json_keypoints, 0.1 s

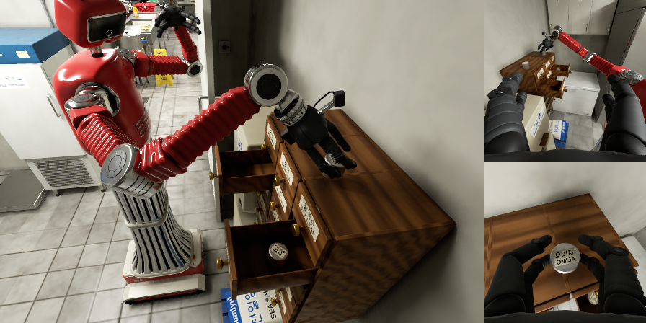R 653 -593 1525, 73 -23 -65, -30 -96 0, 40, tips 18 -28 147, 18 28 147, -18 29 148, -18 -30 148. L 299 64 1652, 19 -97 -18, -98 -18 -4, 126, tips 18 74 147, 18 -74 147, -18 -74 147, -18 74 147. Camera 365 -950 1848, 14 75 -64, 99 -16 3
{"right": {"points": [565.2, -565.7, 1602.1, 661.6, -564.3, 1524.7, 644.0, -621.3, 1524.7], "thumb": [18.4, -27.9, 146.9], "index": [18.4, 27.8, 146.9], "middle": [-18.4, 29.4, 147.6], "ring": [-18.4, -29.8, 147.8]}, "left": {"points": [277.2, 179.6, 1674.1, 227.7, 50.4, 1649.7, 371.3, 77.1, 1654.8], "thumb": [18.4, 74.0, 146.6], "index": [18.4, -74.1, 146.5], "middle": [-18.4, -74.1, 146.5], "ring": [-18.4, 74.1, 146.5]}}

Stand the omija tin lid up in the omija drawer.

{"right": {"points": [530.7, -544.4, 1615.7, 627.0, -539.3, 1538.2, 611.2, -597.6, 1538.2], "thumb": [18.4, -28.3, 147.1], "index": [18.4, 28.2, 147.0], "middle": [-18.4, 24.4, 145.6], "ring": [-18.4, -25.5, 147.3]}, "left": {"points": [275.8, 179.8, 1674.3, 226.4, 50.6, 1649.8, 369.9, 77.2, 1655.2]}}
